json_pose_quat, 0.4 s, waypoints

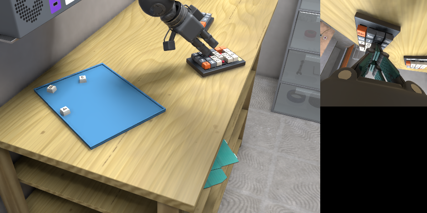R 641 -592 62, -53 -46 -71, 65 -76 0, 0. Camera 555 317 539, 19 -77 -61, -97 -25 1
{"arm": {"position": [0.641, -0.592, 0.062], "rotation": [0.132, 0.868, 0.319, -0.356], "gripper": 0.000}}

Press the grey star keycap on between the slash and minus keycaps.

{"arm": {"position": [0.638, -0.594, 0.047], "rotation": [0.131, 0.868, 0.320, -0.356]}}
